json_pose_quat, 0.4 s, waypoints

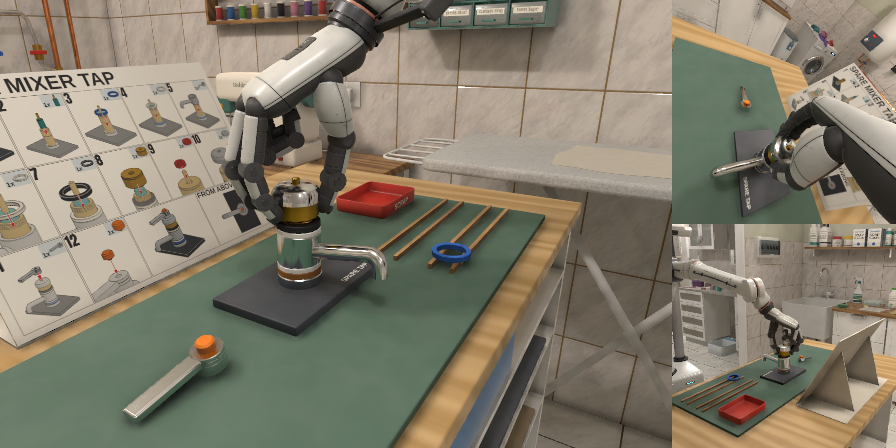R 602 357 123, 0 0 -100, 43 90 0, 40, tips 21 35 176, 34 96 177, 9 97 177, -14 60 80, -31 60 72. Camera 182 697 296, 68 -65 -35, -69 -72 -2
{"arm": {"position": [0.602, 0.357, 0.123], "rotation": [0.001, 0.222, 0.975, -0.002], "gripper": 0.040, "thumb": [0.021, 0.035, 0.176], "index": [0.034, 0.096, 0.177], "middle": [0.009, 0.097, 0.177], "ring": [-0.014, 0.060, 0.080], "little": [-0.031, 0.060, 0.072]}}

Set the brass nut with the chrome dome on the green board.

{"arm": {"position": [0.602, 0.358, 0.125], "rotation": [-0.002, -0.061, 0.998, -0.002], "gripper": 0.025, "thumb": [0.024, 0.068, 0.166], "index": [0.032, 0.082, 0.173], "middle": [0.009, 0.082, 0.172], "ring": [-0.015, 0.061, 0.079], "little": [-0.031, 0.059, 0.072]}}
